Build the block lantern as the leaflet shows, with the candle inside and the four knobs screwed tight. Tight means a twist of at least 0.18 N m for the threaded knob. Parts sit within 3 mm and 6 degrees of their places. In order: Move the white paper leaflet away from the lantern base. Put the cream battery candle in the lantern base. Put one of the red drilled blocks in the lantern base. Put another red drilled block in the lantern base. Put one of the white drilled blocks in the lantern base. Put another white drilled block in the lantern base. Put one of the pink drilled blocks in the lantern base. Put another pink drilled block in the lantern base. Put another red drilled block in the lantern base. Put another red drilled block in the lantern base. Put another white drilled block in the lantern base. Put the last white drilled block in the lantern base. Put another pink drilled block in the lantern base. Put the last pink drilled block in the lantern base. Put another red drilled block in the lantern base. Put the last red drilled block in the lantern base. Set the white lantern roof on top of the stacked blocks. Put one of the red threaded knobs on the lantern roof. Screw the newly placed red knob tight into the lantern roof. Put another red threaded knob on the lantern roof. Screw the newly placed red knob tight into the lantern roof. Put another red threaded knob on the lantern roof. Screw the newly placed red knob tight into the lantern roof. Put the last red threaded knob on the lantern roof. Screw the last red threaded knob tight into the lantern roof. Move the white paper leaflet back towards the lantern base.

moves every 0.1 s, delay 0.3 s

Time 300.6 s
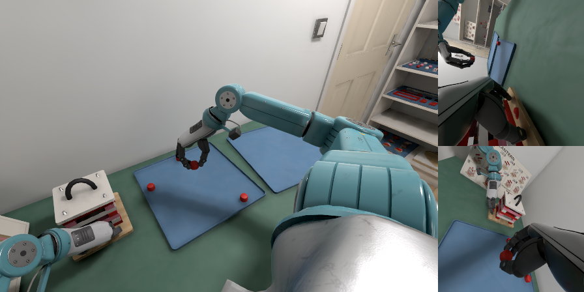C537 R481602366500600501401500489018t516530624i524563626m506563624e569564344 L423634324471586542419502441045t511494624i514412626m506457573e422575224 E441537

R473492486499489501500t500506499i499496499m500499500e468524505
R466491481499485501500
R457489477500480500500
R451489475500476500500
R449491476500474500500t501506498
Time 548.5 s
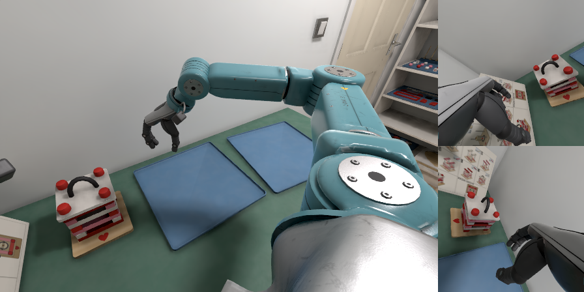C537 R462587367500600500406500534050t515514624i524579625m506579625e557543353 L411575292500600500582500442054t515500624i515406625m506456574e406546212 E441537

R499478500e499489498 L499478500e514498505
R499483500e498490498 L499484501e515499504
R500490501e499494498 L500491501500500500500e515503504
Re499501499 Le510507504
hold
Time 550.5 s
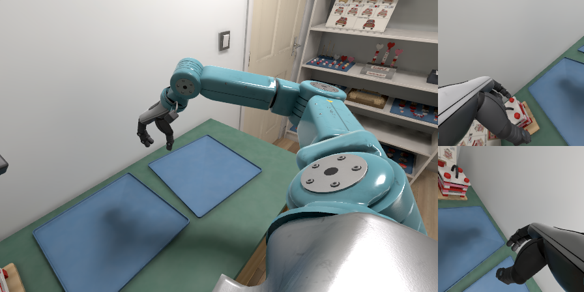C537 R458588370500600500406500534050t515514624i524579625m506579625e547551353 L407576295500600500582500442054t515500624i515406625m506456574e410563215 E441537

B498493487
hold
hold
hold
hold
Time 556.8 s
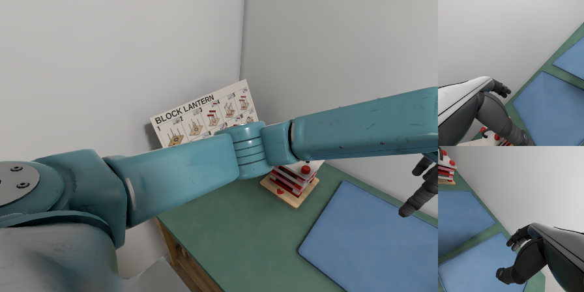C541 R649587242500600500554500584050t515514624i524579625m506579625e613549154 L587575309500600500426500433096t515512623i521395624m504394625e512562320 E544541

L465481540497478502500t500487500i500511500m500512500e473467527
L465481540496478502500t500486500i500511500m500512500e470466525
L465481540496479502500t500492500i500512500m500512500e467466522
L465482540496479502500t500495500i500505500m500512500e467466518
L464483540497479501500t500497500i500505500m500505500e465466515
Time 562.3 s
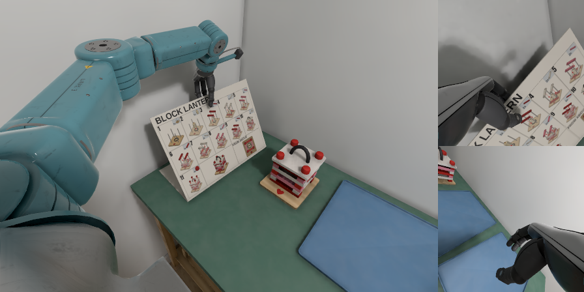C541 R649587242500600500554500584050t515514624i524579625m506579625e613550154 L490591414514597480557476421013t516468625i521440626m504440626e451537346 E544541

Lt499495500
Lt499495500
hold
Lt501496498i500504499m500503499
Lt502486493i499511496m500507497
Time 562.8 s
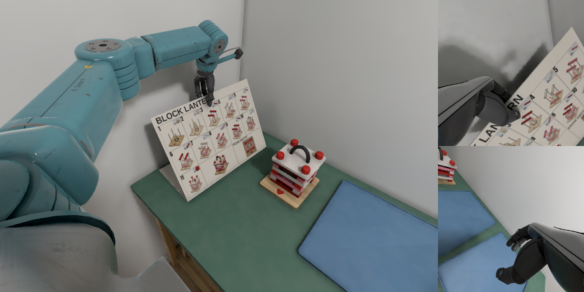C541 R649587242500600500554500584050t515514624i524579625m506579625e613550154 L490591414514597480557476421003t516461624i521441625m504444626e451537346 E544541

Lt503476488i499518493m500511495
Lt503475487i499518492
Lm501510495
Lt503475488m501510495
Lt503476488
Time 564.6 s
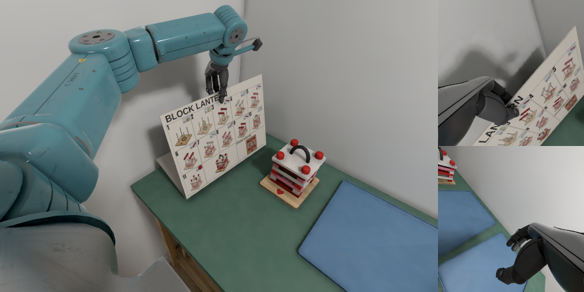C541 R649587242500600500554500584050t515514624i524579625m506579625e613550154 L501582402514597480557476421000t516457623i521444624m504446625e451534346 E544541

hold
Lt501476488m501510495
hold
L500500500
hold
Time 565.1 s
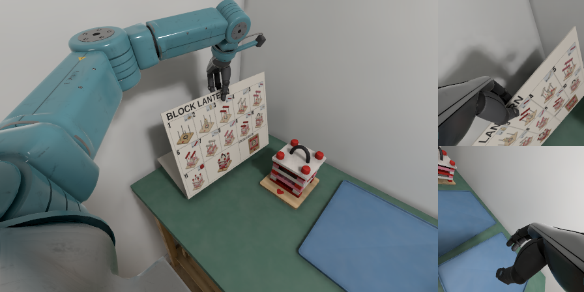C541 R649587242500600500554500584050t515514624i524579625m506579625e613550154 L502579401514597480557476421000t516457623i521444624m504446625e452533346 E544541

hold
hold
L493499489500501500500e485498498
L485500477e471498496
L478499468500502499500
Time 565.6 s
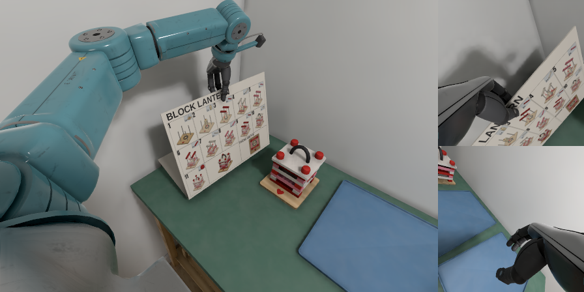C541 R649587242500600500554500584050t515514624i524579625m506579625e613550154 L502579401514597480557476421000t515457623i521444624m504446625e452533346 E544541

L476499464500502499500
L475499462500502500500
L476500462499502500500
L476500462499503500500
L476499462499504500500
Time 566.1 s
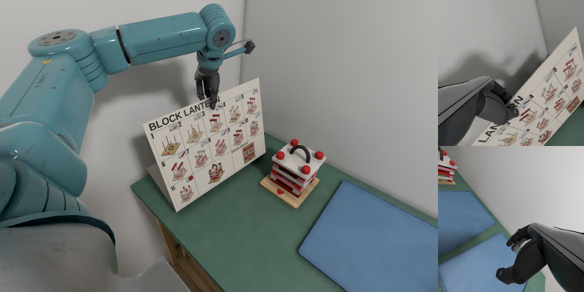C541 R649587242500600500554500584050t515514624i524579625m506579625e613549154 L493579387514597481554476419000t515457623i521445624m504446625e437533343 E544541

L480499460499508500500
L487500460499512500500
L494500463500516501500
L500499468500519501500
L505499472499520500500
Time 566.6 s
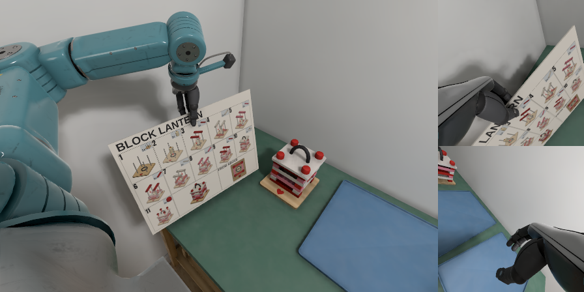C541 R649587242500600500554500584050t515514624i524579625m506579625e613549154 L482580366512597480546476414000t515457623i521444624m504446625e419537336 E544541

L507499474499520500500
L507500476499520500500
L508499478499520500500
L508499482499521500500
L508499486500521500500
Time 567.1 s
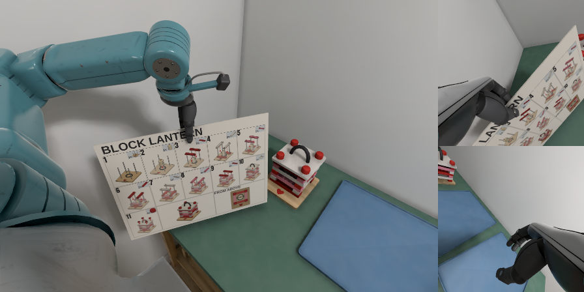C541 R649587242500600500554500584050t515514624i524579625m506579625e613549154 L483580350504597477514477404000t515457623i521445624m504446625e413538331 E544541

L507500490500520500500
L507499492500520500500
L507499494500520500500
L508499495500520500500
L508499496499520500500t500476488
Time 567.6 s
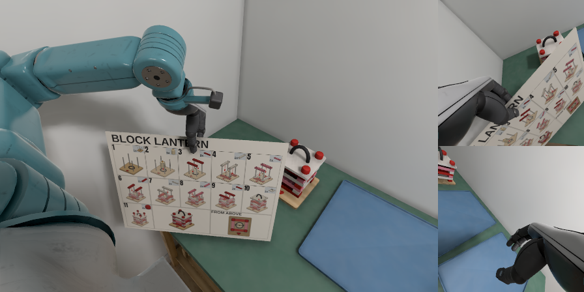C541 R649587242500600500554500584050t515514624i524579625m506579625e613549154 L487580342495597477478477405000t515457623i521445624m504446625e411538330 E544541

L509499497499520500500
L512499499500520500500
L515500502500520500500
Re500500499 L521500509500517500500e514494510
L525500515500514500500
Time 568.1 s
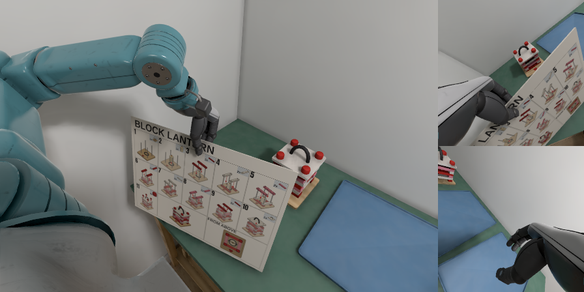C541 R649587242500600500554500584050t515514624i524579625m506579625e613549154 L491580340486597480445476420000t515457623i521445624m504446625e411538330 E544541

L524499517500512500500
L520500514500510500500
L512499508
hold
hold
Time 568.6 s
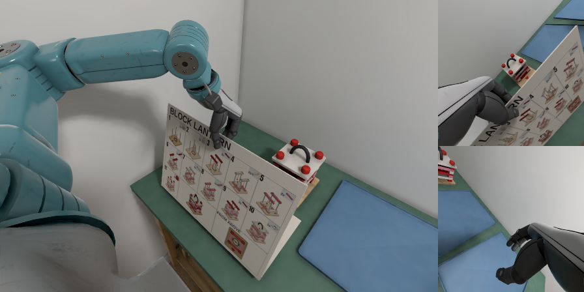C541 R649587242500600500554500584050t515514624i524579625m506579625e613549154 L502580346481597485425475439000t515457623i521445624m504446625e419536336 E544541

Lm501511494
hold
hold
L498505502500499500500
L495512503500498500500
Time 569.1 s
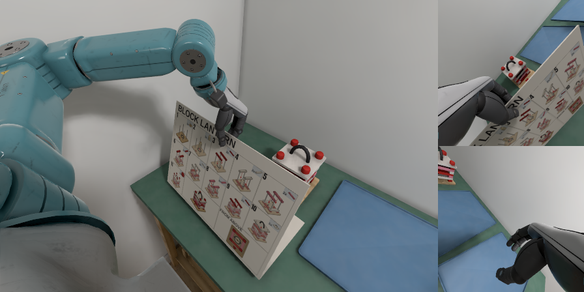C541 R649587242500600500554500584050t515514624i524579625m506579625e613549154 L504580347481597486423476441000t515457623i521445624m504446625e422535337 E544541

L495514504500498500500
L498512505500498500500
L503509506
L507507507
L508508508
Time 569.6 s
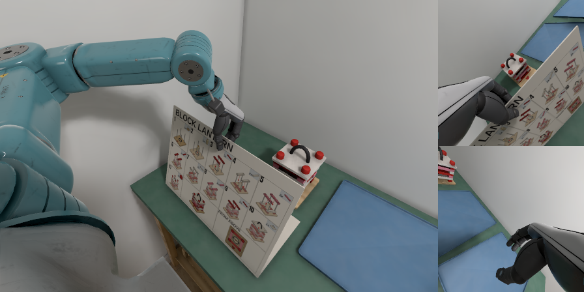C541 R649587242500600500554500584050t515514624i524579625m506579625e613549154 L502585349481597485424476439000t515457623i521445624m504446625e420537336 E544541

L507508507
L506509506
L506509506
L505510505
L504510505
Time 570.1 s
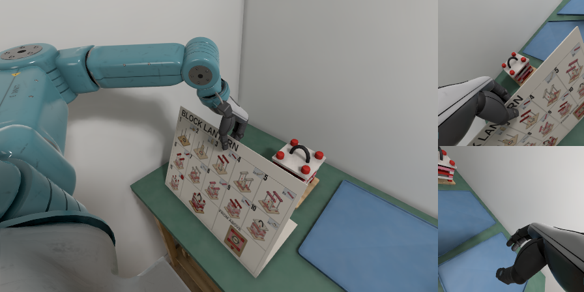C541 R649587242500600500554500584050t515514624i524579625m506579625e613549154 L506588353482597485425477438000t515457623i521445624m504446625e423537338 E544541

L504510504
L503510504t500477489
L501508502
L499508499t500483493i499512495m501509496
L497506498t500494498i500504499m500503499
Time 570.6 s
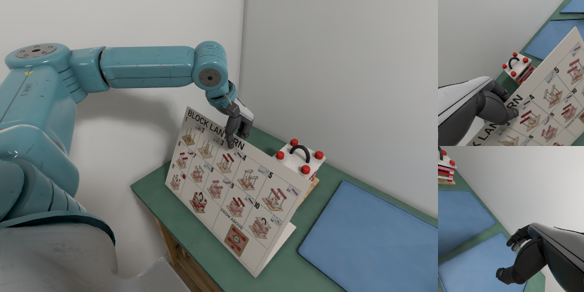C541 R649587242500600500554500584050t515514624i524579625m506579625e613549154 L510590357482597486425477438000t515457623i521445624m504446625e427538340 E544541

Lt500501500i500499500m500499500
Lt500501500i500499500
Lt500502500i500499499m500499499
L499502499t500502500i500499500m500498500
Lt500508500i500495500m500494500
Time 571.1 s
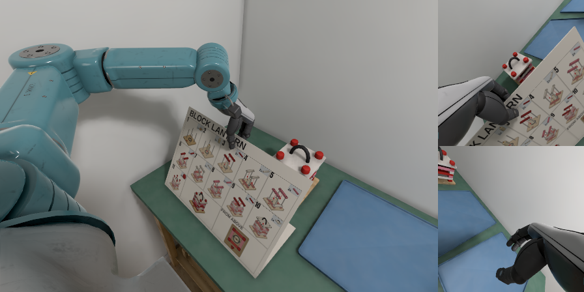C541 R649587242500600500554500584050t515514624i524579625m506579625e613549154 L510591357481597486425476438000t515458623i521442625m504444626e428538341 E544541

Lt500515500i500487500m500490499
Lt501519501i500480500m500486500
Lt501515501i500479499m500487500
Li500491500
Lt500504500i500502500
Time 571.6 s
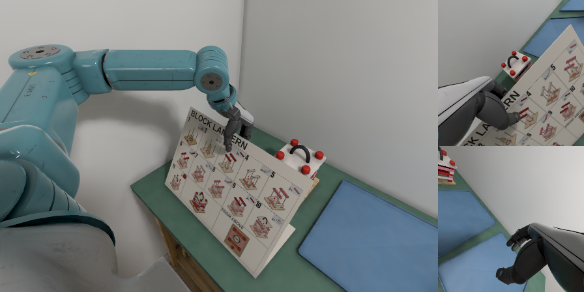C541 R649587242500600500554500584050t515514624i524579625m506579625e613549154 L510592357481597485425476438019t514468623i521433625m504435625e428538340 E544541

Li500507501m500499500
Lm500501500
Lm500501500
hold
hold
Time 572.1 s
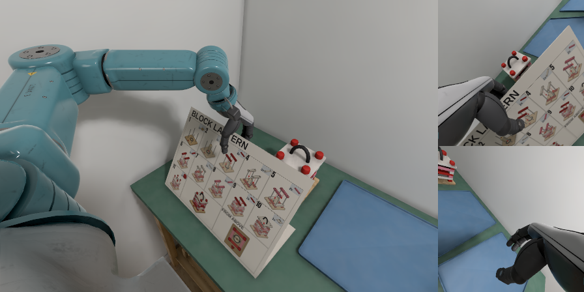C541 R649587242500600500554500584050t515514624i524579625m506579625e613549154 L510592357481597485425476438041t515480624i521424625m504425625e428538340 E544541

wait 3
L503489503t500503500i500498500m500497500
L506478506e508490503
L508472508
L508471507
L510469502
L511470494501499499500t500503500i500497500m500498500
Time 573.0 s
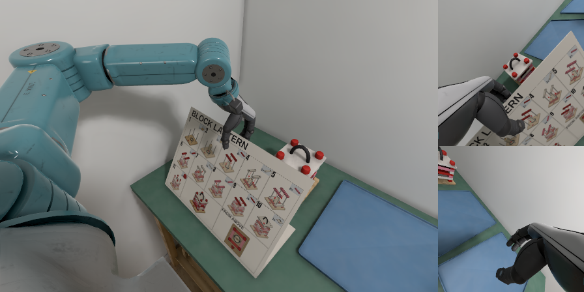C541 R649587242500600500554500584050t515514624i524579625m506579625e613549154 L511588358481597485425476438043t515482624i521424626m504424625e429536341 E544541

L511478479503498497500t500508500i500492500m500493500
L511486465504497496500
L510490457504497495500
L510491455504496495500
L510493455504496495500e511489502
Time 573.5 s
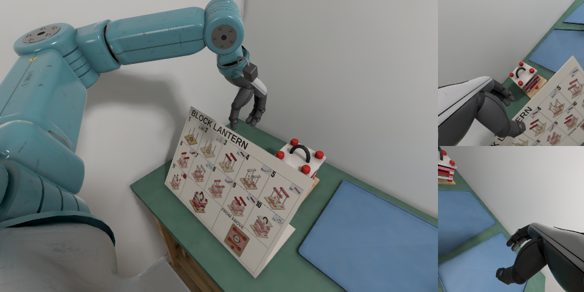C541 R649586242500600500554500584050t515514624i524579625m506579625e613549154 L516573356483598487425479437050t515486624i521421626m504421625e434531342 E544541

L511493455504497495500e518485502
L511492455504497495500
L510493457504496495500
L509494464503497496500
L506495472502498497500
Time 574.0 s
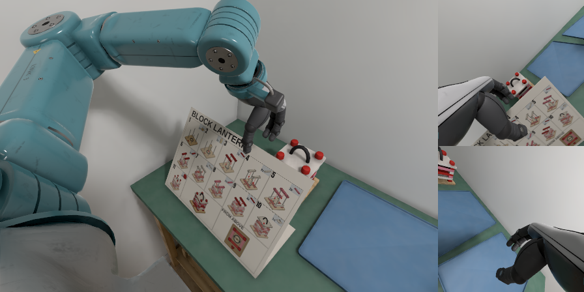C541 R649587242500600500554500584050t515514624i524579625m506579625e613549154 L523569333493600495428491431060t515491624i521416626m504416625e439527343 E544541

L503497484501499498500
hold
hold
hold
hold
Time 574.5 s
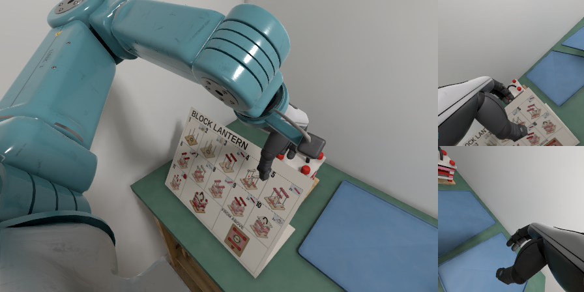C541 R649587242500600500554500584050t515514624i524579625m506579625e613549154 L527566316500600500431500427060t515491624i521416626m504416625e452520344 E544541

hold
hold
hold
hold
hold
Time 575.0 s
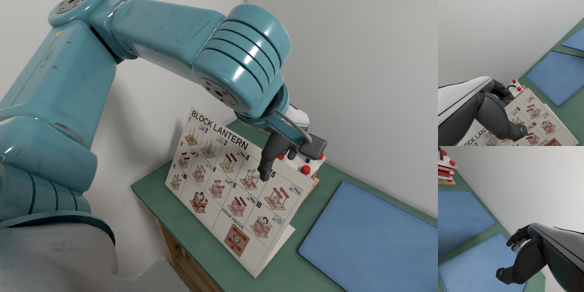C541 R649587242500600500554500584050t515514624i524579625m506579625e613549154 L527566316500600500431500427060t515491624i521416626m504416625e452520344 E544541

hold
hold
hold
hold
hold
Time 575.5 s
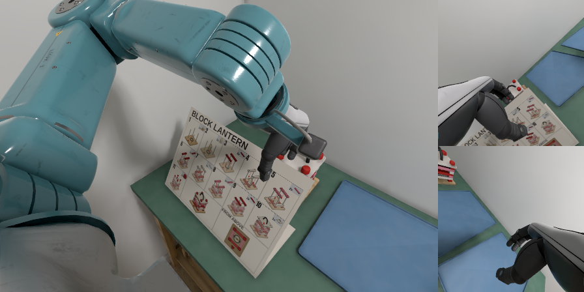C541 R649587242500600500554500584050t515514624i524579625m506579625e613549154 L527566316500600500431500427060t515491624i521416626m504416625e452520344 E544541

done
